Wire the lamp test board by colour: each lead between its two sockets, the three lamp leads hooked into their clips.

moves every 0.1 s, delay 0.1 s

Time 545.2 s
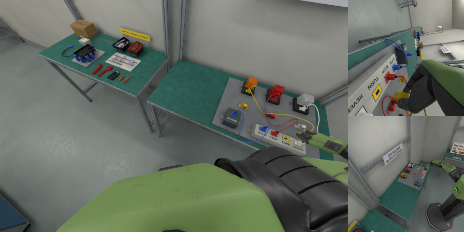C561 R664649299517571568406490533005t517533625i515561625m507545563r490543556e619582245

R496512502501501498500
R491525505501502497500
R492530504500504496500
R496524502500504497500t501511497i502490497
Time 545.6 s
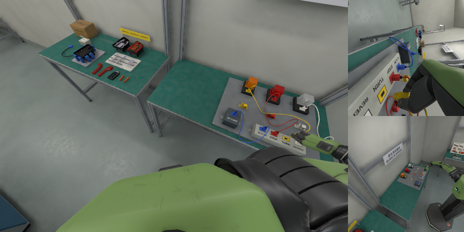C561 R661657300521570568407493536005t517533625i515561625m507545563r490543556e618585243

R498513500500503498500t501513496i502488496
R499505500t500509498i501492498
hold
hold
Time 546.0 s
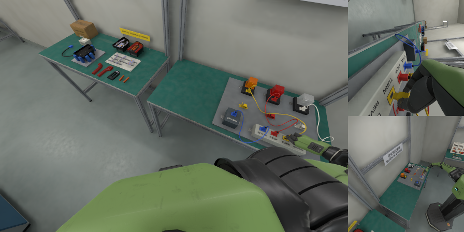C561 R661660300524570568408495538005t517533625i515562625m507545563r490543556e617586242

hold
hold
R500499500
hold
R501499500
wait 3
R499502500
R498504499500500499500
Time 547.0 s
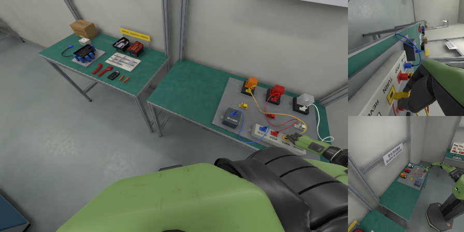C561 R661660300524570568408495538005t517533625i515562626m507545563r490543556e617586242

R498505499
R499504500500501499500
R499503500
R499503500
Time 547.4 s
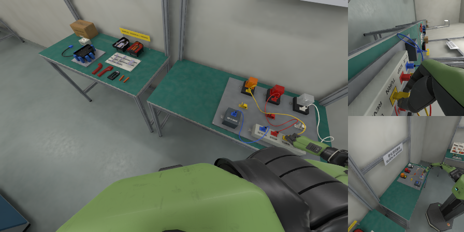C561 R661662300526569567408496539005t517533625i515562626m507545563r490543556e617587241

R499503500
R500503501500501500500t502509497i502490497
Rt503511496i502488496
Rt503513496i502487496
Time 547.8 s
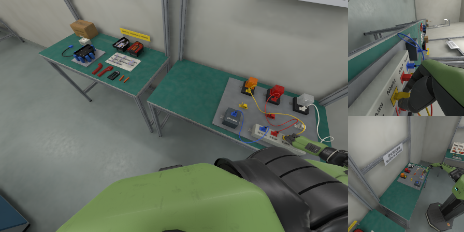C561 R661662300526569567408497540005t516533625i516561625m507545563r490543556e617587241

R500502500t502515495i502485495
Rt502517494i503484494
Rt503522492i504479492
R500502500t504527489i505474488
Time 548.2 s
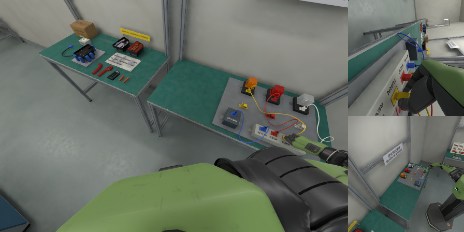C561 R661662300526569567408497540004t516534624i516561625m507545563r490543556e617587241

Rt504527489i505473488
R501503500499501499500
R501503499
R500503499
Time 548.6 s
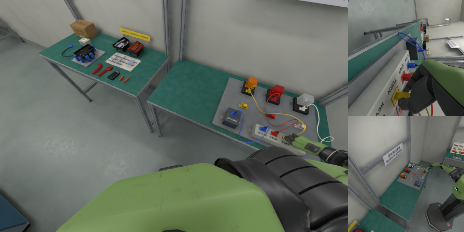C561 R661663300527569567408497540004t517534624i515561625m507545563r490543556e617587241

R499503499500500500500
hold
R500503500
R501503500500501500500
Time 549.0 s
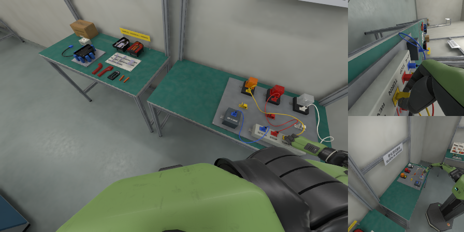C561 R661663300527569567408498540004t517534624i515561625m507545563r490543556e617587241

hold
hold
R501505500500501499500
R501507500
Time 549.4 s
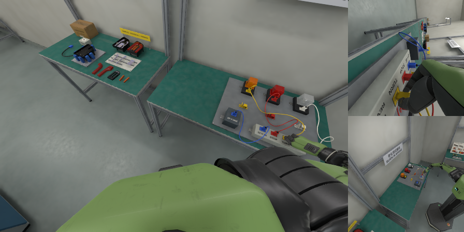C561 R661663300528569567409498541004t516534624i515561625m507545563r490543556e617588241

R501507499499502499500
hold
R502505500499501500500
hold
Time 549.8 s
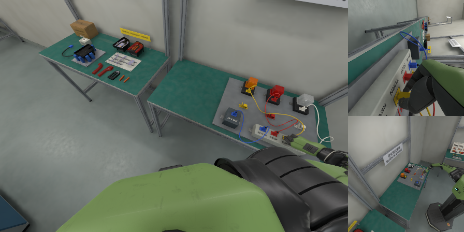C561 R662664300529568567409498541003t516534624i515561625m507545563r490543556e618588241

Rt505520493i504479492
R501503500499500500500t501507498i501493498
R501502500500499501500t500499500i500501500
R500501500t500498500i500502500
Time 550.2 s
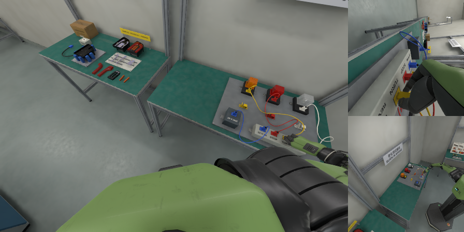C561 R662664300528569567409498541005t515534624i515563625m507545563r490543556e617588241

R500498500500499501500t500497500i500502500
R499488502500497502500t500497500i500501500
R499480503500496503500
R500484503500497503500i500499500
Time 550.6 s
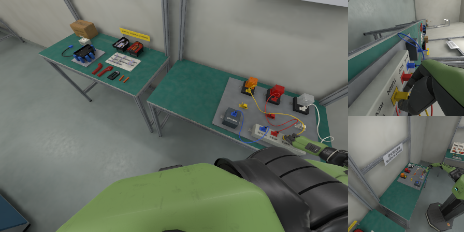C561 R661660301524569568407495538009t515530624i515565625m507545563r490543556e618586242

R500493501
Rt500498500i500500499m500499505r500498504
Ri500501500m500499504r500499505
Rt500504500i500496500m499499511r500498510
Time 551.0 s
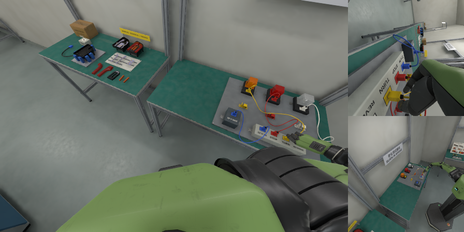C561 R661658301522570568407494537010t515529624i515564625m507544566r490542559e618585242

R500500500i500497500
R501500500i500495500r500499505
Rt500504500i501495500
Rt500503500
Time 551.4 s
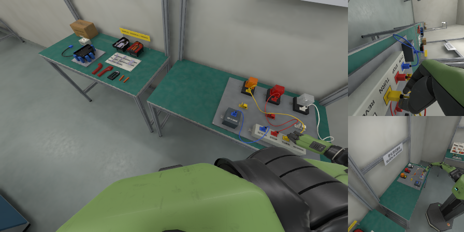C561 R661658301523570568407494537003t515534624i516560625m506543574r490540566e618585242

R500501500t500506498i501494498m500500499
R500502500500500499500t500502500i500499500m501500500
R500504500500501499500t501507498i501493498m500500499r500500499
R500507499500502498500t501513496i502486495m500500497r500500497
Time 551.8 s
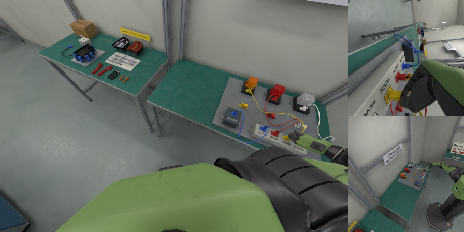C561 R661658301523569568407495537000t515538624i516556625m507543574r490540566e618585243

R500509499500503498500t502518493i503481492
R501511499499503498500m500500497r500500497
Rt503515494m500500497r500500497
R502508499t503511496i503485495m500500497
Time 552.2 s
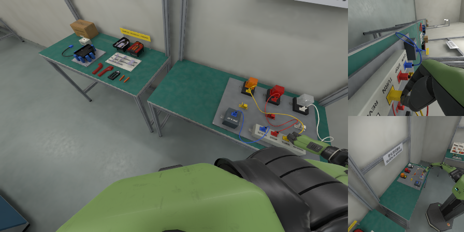C561 R662660301526569568408497539000t514541623i516555625m506544570r490540562e618586242

Rt502508497i502488496m500500497r500500497
Rt502506498i502491497m500500497r500501497
R502506500t502505498i501492497
R501503500499500501500t502500500i501497499m500499500r500500501
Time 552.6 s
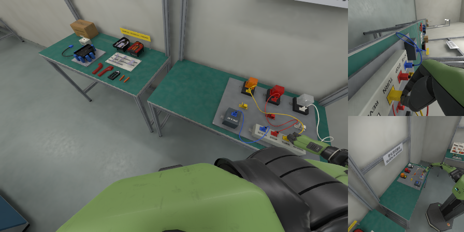C561 R662660301526569568408497539000t514540623i516555625m506544567r490541558e618587242

R500499499499498502500t501491501i499507500m500500505r500499505
R498493494500496504500t501485501i499514500r500498507
R496486488501494505500t501484501i499515500m500500503r500500506
R493477479502492507500m500500502r500500503
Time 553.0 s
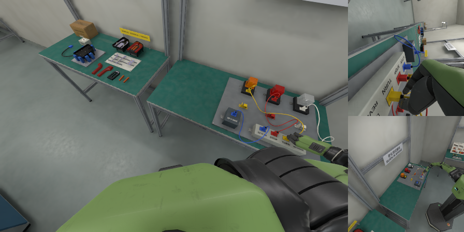C561 R660658298520570569407492535012t515528624i515566625m506544571r490540565e617586242

R491470473503490509500t500496500m500500502
R491464472504489511500i500501500
R492462477504490510500m500500502
R494474486503493507500i500499500
